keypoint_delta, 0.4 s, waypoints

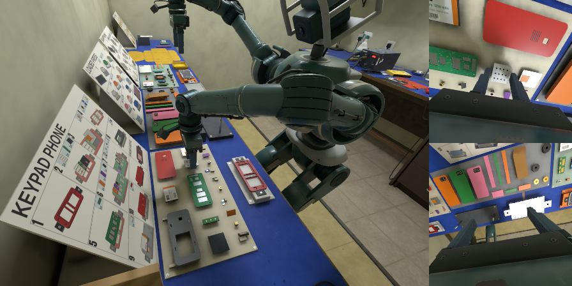R -141 200 944, 0 100 0, -30 0 95, 110. L -53 457 521, 1 100 1, -31 -1 95, 42. Base. Camera 480, 3 59 81, 100 -5 0

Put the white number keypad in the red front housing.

R500500500 L499502500500499500500499500
